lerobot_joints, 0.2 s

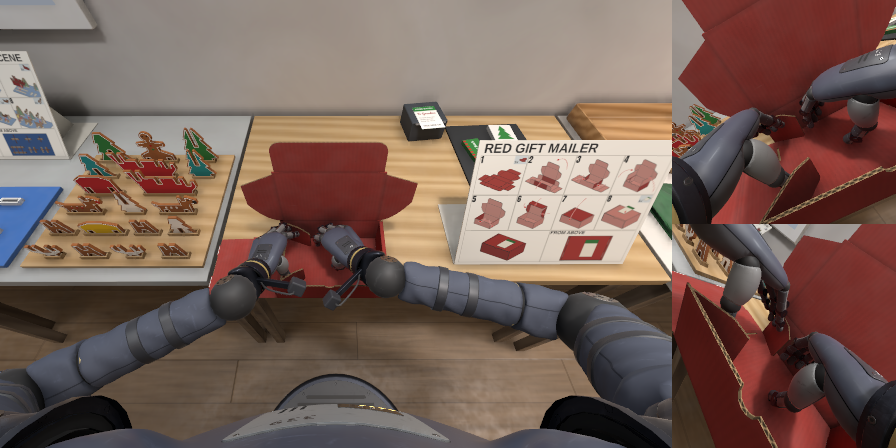R joints 35 32 -79 109 -8 -45 60, 459 21 830, 29 21 -93, 76 55 36, 51, tips 15 14 124, 21 80 125, 4 80 125, -13 80 122, -27 83 109. L joints 12 43 -57 123 -15 -56 78, 443 104 848, 29 -25 -92, -95 2 -31, 94, tips 13 8 124, 21 -101 126, 4 -103 125, -12 -103 122, -28 -102 104. Torso joints 749. Base. Head 0 56. Camera 120 0 1449, 57 0 -82, 0 -100 0
{"right_j1.pos": 34.8, "right_j2.pos": 31.9, "right_j3.pos": -79.2, "right_j4.pos": 109.1, "right_j5.pos": -7.5, "right_j6.pos": -45.5, "right_j7.pos": 60.5, "right_grip.pos": 53, "right_thumb_x.pos": 15.0, "right_thumb_y.pos": 14.0, "right_thumb_z.pos": 124.4, "right_index_x.pos": 20.9, "right_index_y.pos": 80.2, "right_index_z.pos": 125.2, "right_middle_x.pos": 4.2, "right_middle_y.pos": 80.4, "right_middle_z.pos": 125.3, "right_ring_x.pos": -12.8, "right_ring_y.pos": 80.4, "right_ring_z.pos": 121.6, "right_little_x.pos": -27.3, "right_little_y.pos": 82.7, "right_little_z.pos": 109.2, "left_j1.pos": 12.1, "left_j2.pos": 42.9, "left_j3.pos": -56.7, "left_j4.pos": 122.7, "left_j5.pos": -14.7, "left_j6.pos": -56.4, "left_j7.pos": 78.3, "left_grip.pos": 98, "left_thumb_x.pos": 13.5, "left_thumb_y.pos": 7.6, "left_thumb_z.pos": 124.2, "left_index_x.pos": 20.7, "left_index_y.pos": -100.7, "left_index_z.pos": 125.9, "left_middle_x.pos": 4.0, "left_middle_y.pos": -102.6, "left_middle_z.pos": 125.1, "left_ring_x.pos": -12.3, "left_ring_y.pos": -102.5, "left_ring_z.pos": 121.7, "left_little_x.pos": -28.2, "left_little_y.pos": -101.7, "left_little_z.pos": 103.8, "t1.pos": 748.7, "forward.pos": 0.0, "left.pos": 0.0, "turn_left.pos": 0.0, "pan.pos": 0.0, "tilt.pos": 55.5}

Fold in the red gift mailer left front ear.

{"right_j1.pos": 34.0, "right_j2.pos": 31.7, "right_j3.pos": -79.1, "right_j4.pos": 108.0, "right_j5.pos": -8.9, "right_j6.pos": -44.4, "right_j7.pos": 61.0, "right_grip.pos": 58, "right_thumb_x.pos": 15.8, "right_thumb_y.pos": 9.0, "right_thumb_z.pos": 124.6, "right_index_x.pos": 20.9, "right_index_y.pos": 80.2, "right_index_z.pos": 125.1, "right_middle_x.pos": 4.2, "right_middle_y.pos": 80.0, "right_middle_z.pos": 125.3, "right_ring_x.pos": -12.7, "right_ring_y.pos": 80.5, "right_ring_z.pos": 121.6, "right_little_x.pos": -27.4, "right_little_y.pos": 82.7, "right_little_z.pos": 109.2, "left_j1.pos": 12.3, "left_j2.pos": 41.2, "left_j3.pos": -57.0, "left_j4.pos": 122.2, "left_j5.pos": -15.2, "left_j6.pos": -57.3, "left_j7.pos": 77.8, "left_grip.pos": 97, "left_thumb_x.pos": 16.3, "left_thumb_y.pos": 8.1, "left_thumb_z.pos": 123.9, "left_index_x.pos": 21.3, "left_index_y.pos": -102.8, "left_index_z.pos": 124.8, "left_middle_x.pos": 4.0, "left_middle_y.pos": -103.0, "left_middle_z.pos": 125.1, "left_ring_x.pos": -12.2, "left_ring_y.pos": -102.6, "left_ring_z.pos": 121.7, "left_little_x.pos": -28.1, "left_little_y.pos": -101.8, "left_little_z.pos": 103.9, "t1.pos": 748.3, "forward.pos": 0.0, "left.pos": 0.0, "turn_left.pos": 0.0, "pan.pos": 0.1, "tilt.pos": 55.5}
